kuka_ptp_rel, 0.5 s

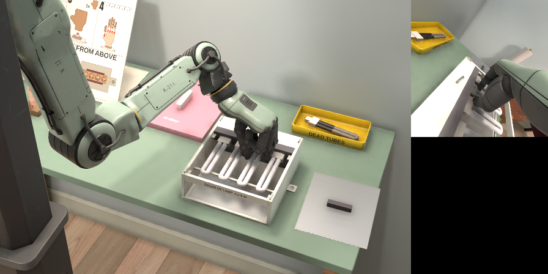R joints 21 6 91 -44 -89 68, 453 -299 72, -13 -11 -99, -7 -99 12, 8, tips 18 37 148, 21 74 150, 8 54 76, -13 51 68. Torso joints 766. Base. Camera -609 -530 1017, 73 25 -64, 33 -94 1

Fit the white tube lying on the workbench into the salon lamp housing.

PTP_REL {A1 0.40, A2 -1.49, A3 2.01, A4 0.08, A5 -0.05, A6 -0.59}
GRIP(0.0)
SET_thumb({thumb_x -1.3, thumb_y -7.5, thumb_z 2.2})
SET_index({index_x -2.1, index_y 7.0, index_z 3.0})
SET_base({forward 0.2, left 0.0, turn_left 0.05})
